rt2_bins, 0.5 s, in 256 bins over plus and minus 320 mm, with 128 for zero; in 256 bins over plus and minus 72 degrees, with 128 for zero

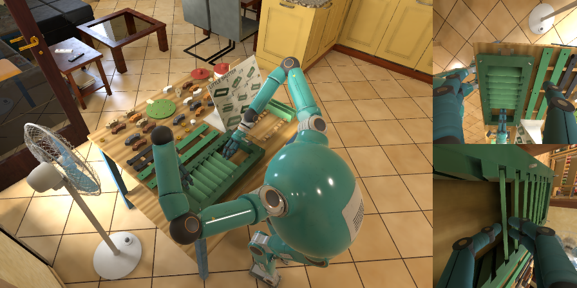R 404 -14 52, 9 74 -67, 7 66 75, 11, tips 0 -14 145, 12 14 147, -12 14 147. L 437 315 244, -2 -10 -99, 99 -11 -1, 126, tips 0 75 145, 12 -74 147, -12 -74 147. Base. Camera -60 744 1122, 39 -55 -74, -82 -57 0

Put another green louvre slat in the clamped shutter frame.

0 124 93 143 116 130 128 227 128 128 128 128 128 128 128 128 128 128 128 128 128 128 128 0 128 128 128 128 128 128 128 128 128 128 128 128
